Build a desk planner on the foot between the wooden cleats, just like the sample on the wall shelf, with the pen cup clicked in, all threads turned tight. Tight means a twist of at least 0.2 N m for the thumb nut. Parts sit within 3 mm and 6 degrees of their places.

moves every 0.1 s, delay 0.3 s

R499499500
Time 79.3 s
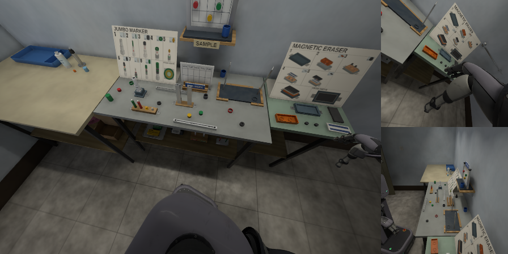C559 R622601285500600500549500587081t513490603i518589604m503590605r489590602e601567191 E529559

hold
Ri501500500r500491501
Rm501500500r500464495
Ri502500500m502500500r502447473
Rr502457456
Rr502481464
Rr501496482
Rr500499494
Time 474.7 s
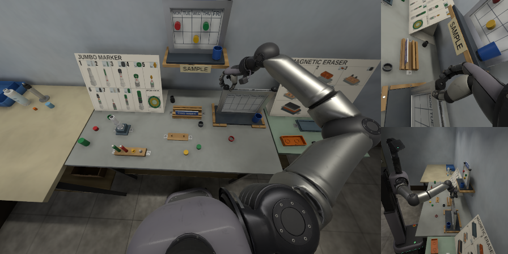C559 R541601363501600498421502561032t512517605i520561606m505561606r492534555e592568286 E488559

R498499499501432501500t500505500i500493500m500494500
R497498499501451501500t500505500i500497499m500494499
R499498498500473501500t500499500m500494499
Rt500504499i499496499m500498499r500500499
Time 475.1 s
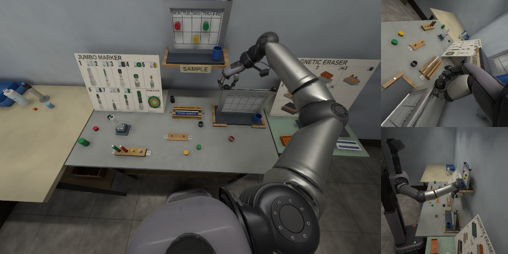C559 R541601363501600500401501485022t513521605i520557606m505556606r492534556e580568299 E488559

Rt500511497i499493499m500497498r500500498
Rt500513497m500496498r500500497
hold
R499499499500512499500i499494498r500500498e511505492
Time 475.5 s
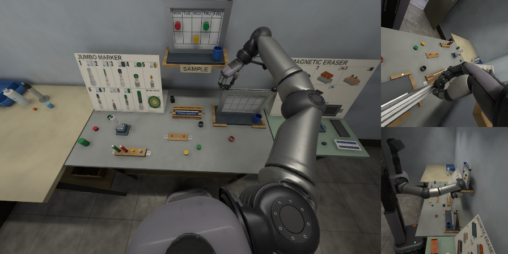C559 R541601363499600500407499462020t513522605i520555606m505554605r492534555e574567303 E488559

R499499499500534499500r500500498
R500499499501554500500r500500498
R500498499501565500500
R499498499501569501500t502512496i498493498m499494497r500500498e542501458
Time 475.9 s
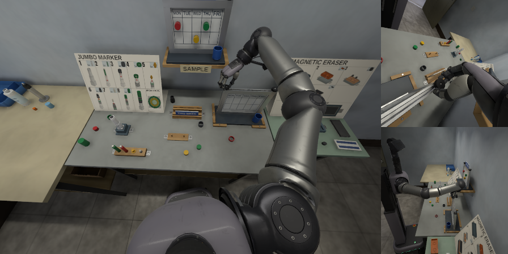C559 R541601363500600499405500469019t512522604i521554606m506554605r492534552e574567303 E488559

R499498499501571501500t502514496i498492498m499493497r500500498
R499498499501571502500t503515496i498491498m499492497r500500498
R498498499501571502500r500501498
R498498499501570502500m500493497
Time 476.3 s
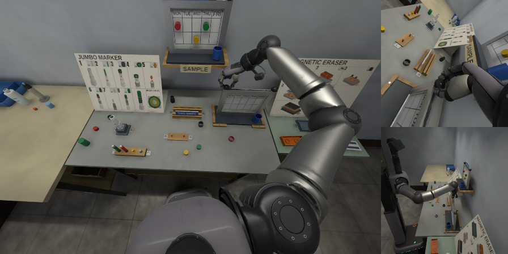C559 R541601363502600499413502549019t512523604i520555605m505554605r492534550e591568288 E488559

R498499499501570501500e496496505
R498498499502571500500
R498498500502572500500i499491497r499501499
R498498500502572500500t501507498i499495499m500496499r500501500e470493534
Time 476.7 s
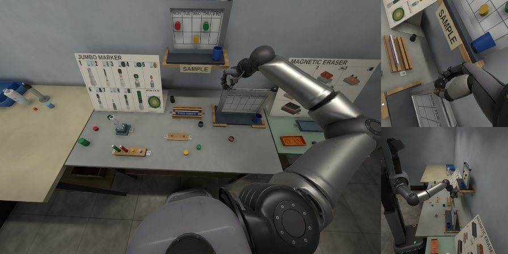C559 R541601363501600498474502597018t512523604i520554606m505554605r492535548e594566284 E488559

R498498500501572500500t501500500i500501500m500499500r500499500
R498498499501548499500t501499500i500502500m500502500r501499501
R498498499500504499500t501498500i500503500m500503500
R499499499500464499500t501497500i500504500m500503500
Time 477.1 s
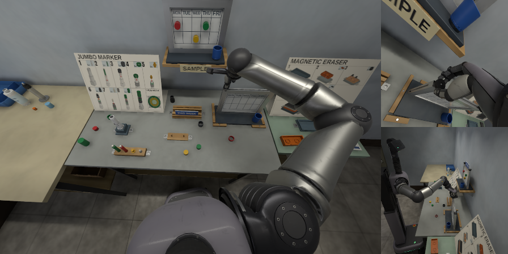C559 R541601363499600499553501585020t511522604i520554606m505554606r492536547e586564293 E488559

R500499498500441499500t501495500i500507500m500505500r500500502e531508468
R500499498500433499500t501497500i500505500r499499504
R499499498500430500500t501499500i500502500r499499505
R499498499501429500500r500499505
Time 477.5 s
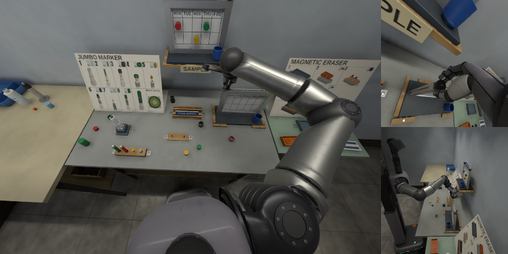C559 R541601363500600499539501592028t512518605i520559606m505558606r492535548e588564291 E488559

R500498500501429501500r500500503
R500498501501429501500r500500502e499507503
R500498501501429502500m501500500
R499498501501429502500
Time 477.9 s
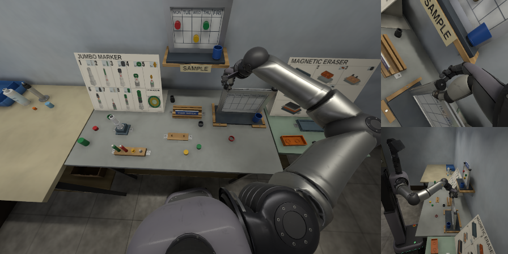C559 R540601363501600498470502595032t513517604i520561606m505561606r492533554e594565284 E488559

R498498501501429502500
R498498500501428502500t500505500i500493500m500494500
R497498500501428501500e449500546
R497498499501440502500t500505500i500493500m500494500
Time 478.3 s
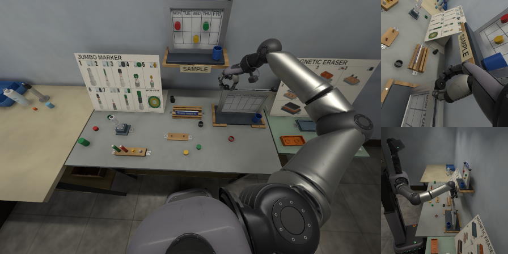C559 R541601363501600499406502535031t513517604i520561606m506561606r492534555e589568290 E488559

R498498498500462501500t500504500i499498499m500494499
R499499498t500499500m500494499
Rt500501499i500497499m500499499
R500499498t500507498i500494499m500498499
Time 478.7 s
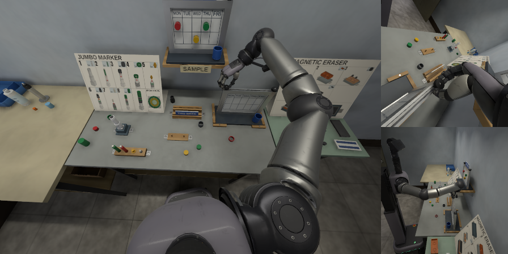C559 R541601363500600500406500467021t513521605i520556606m506554606r492534555e575568302 E488559

Rt500514497i499492499m500495498r500500498
R500499499500504500500t501515496i499491498m499493497
R500499499501523500500r500500497
R500499499501544499500
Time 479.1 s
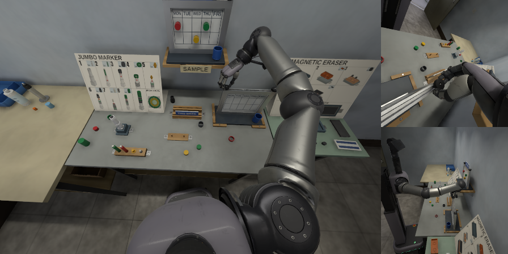C559 R541601363500600500407500462020t513522604i520555606m506553605r492534555e574567303 E488559

R500499498500561500500t501514496i498491497r500500498
R500499498500568501500t502515496i498490497r500500498e546502456
R499499498500571501500r500500498
R499498498501571501500t504515496m500493497r500500498
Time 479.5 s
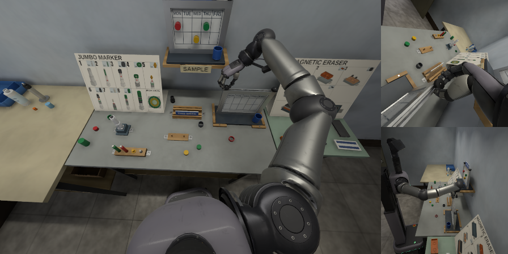C559 R541601363501600500400501491018t512523604i521554606m505553605r492534552e579568299 E488559

R498499498501571501500r500501498
R498499498502571502500e511499485
R498499498502571501500
R498498499502571501500r500501498
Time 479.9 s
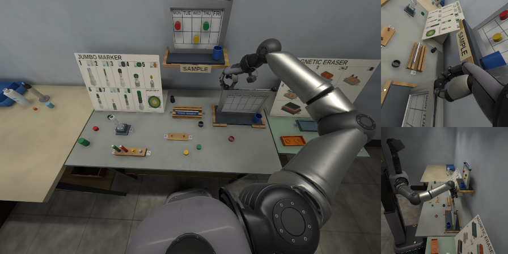C559 R541601363502600498431503573018t511523604i521554606m504553605r492534549e593566284 E488559

R497498499502571500500
R497498499502571500500t504511497i498492498m500495498r500501499e473491531
R497498500502572499500t501504499i499497499m500498499r500500501
R497498500502565499500t500499500i500501500m500501500
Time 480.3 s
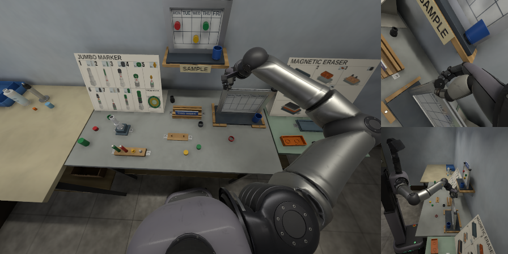C559 R541601363500600498505502600018t511523604i521554606m504553605r492535547e592565286 E488559

R497498500501527499500t500498500i500502500m500502500r500499501e485499515
R498499499501483499500t501497500i500504500m500503500
R500499499500450500500t501497500i500505500m500503500
R500499498501435500500t501496500i500506500m500505500r500499503
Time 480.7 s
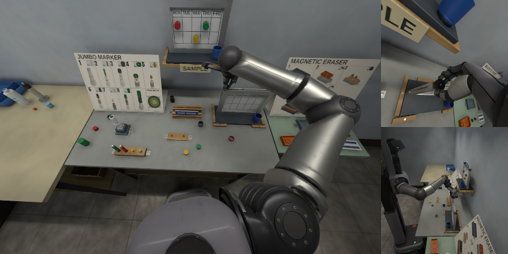C559 R541601363500600500567501575022t510521604i521555606m504556605r492535548e583562296 E488559

R500498498501431500500t502498500i500503500m501504500r500499505
R499499499501429500500i499501500
R499498500501429500500r500500504e512510485
R499498501502429501500
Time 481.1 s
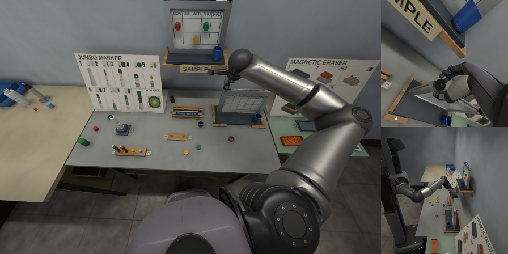C559 R541602363500600498510502599031t511517604i521561606m504560605r492534551e592565287 E488559

R500498501502429502500r500500502
R500498501502429502500
R499498501501429502500
R498499500501429501500t500504500i500494499m500496500
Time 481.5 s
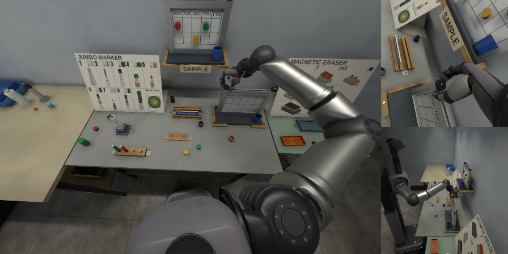C559 R541602363502600498443502582031t512517604i520561606m505561605r492534555e594567283 E488559

R497498500501429501500m500495500e455501545
R497499499501432501500t500504500i500494500m500495500
R497499498500451502500t500504500i500501500m500495500
R499499498500473501500i500501500m500495500
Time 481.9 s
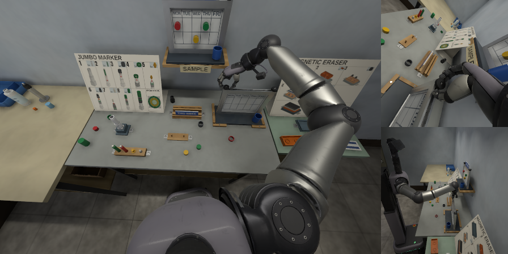C559 R541601363501600500400501505025t512520604i520557605m505558605r492534555e584567295 E488559

Rt500499500m500495500
Rt500503499i500497499m500499499
Rt500508498i500495499m500497498r500500498
hold
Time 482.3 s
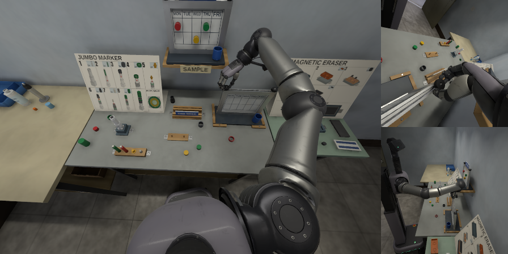C559 R541602363499600500407499463023t513521605i520558605m505554606r492534555e574567303 E488559

Rr500500497
Rt500508498i499496499m500496498
R499499499500512500500t500510498m500495498r500500498
R499499499500533500500i499495499r500500498
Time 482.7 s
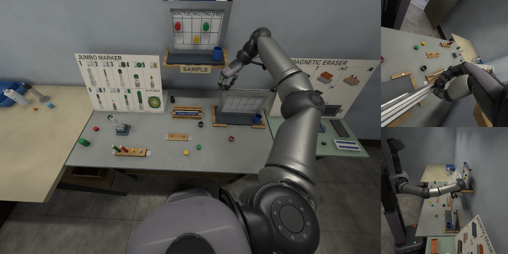C559 R541602363500600500407500463020t514522604i520555605m505554605r492534553e574567303 E488559

R499499499500553500500m500495498r500500498
R500499499500565500500r500500498e547503458
R499499499500570501500t500511497i499495499m500494498r500500498
R499499499501571501500t501512497i499494499m500493498r500501498
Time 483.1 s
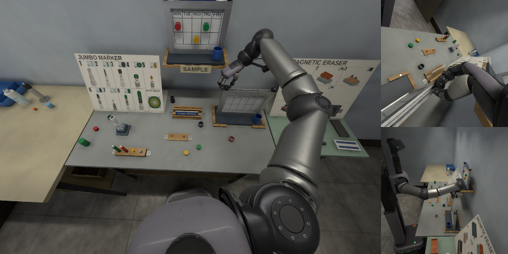C559 R541602363501600500400501491019t513523604i520555605m505554605r492534551e581567298 E488559

R499499499501571501500t502514496i499493498m499492497
R498499499501570501500r500501499
R498499499501570501500r500501499e505499493
R498499499502570501500m500492497
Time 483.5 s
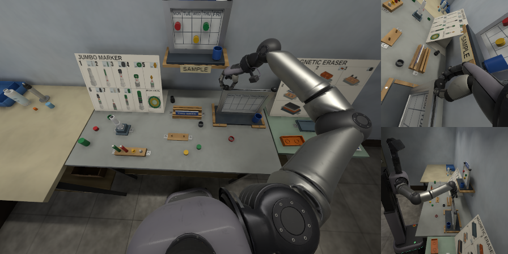C559 R541602363502600499425502566019t512523604i520555605m505554605r492535548e593567285 E488559

R498499500502571500500
R498498500502572500500
R498498500501572499500t502507498i499497499m500496498
R499498500501572499500t501500500i500501500m499500500e463491537
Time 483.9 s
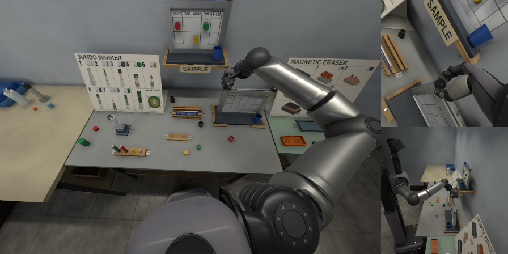C559 R541601363500600498494502600018t511523604i520554605m505554605r492535547e593565285 E488559

R499498500501548499500t500499500i500502500m500501500
R499499499501504499500t500498500i500503500m500503500
R499499499500464499500t500497500i500504500m500504500
R500499498500441499500t501497500
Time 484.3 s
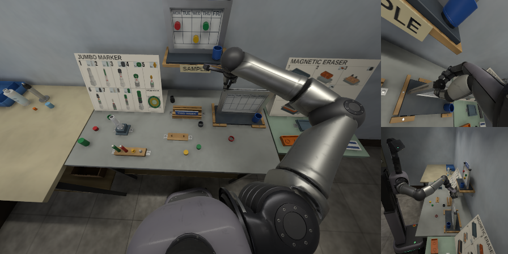C559 R541601363499600500565501576022t511521604i520555605m504555605r492535547e583562295 E488559

R500498498501433499500
R499498499501430500500i500502500m500502500r500499503
R499498499501429500500m501502500r500499504e517511479
R500498500501429501500r500499505
